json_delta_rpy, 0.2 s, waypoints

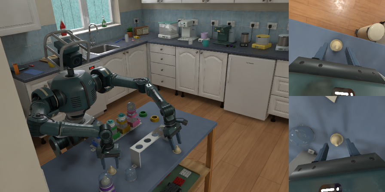R 507 -164 39, 0 1 -100, -74 -67 -1, 56. L 681 173 44, 28 1 -96, 4 -100 0, 56. Base. Camera 1288 -745 867, -61 67 -42, 76 65 -6

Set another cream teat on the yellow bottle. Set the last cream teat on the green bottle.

{"right": {"position": {"x": 0.0, "y": 0.0, "z": -17.0}, "rotation": {"roll": 0.0, "pitch": -0.1, "yaw": 0.1}}, "left": {"position": {"x": 0.0, "y": 0.0, "z": -17.0}, "rotation": {"roll": 0.0, "pitch": -0.1, "yaw": 0.0}}}
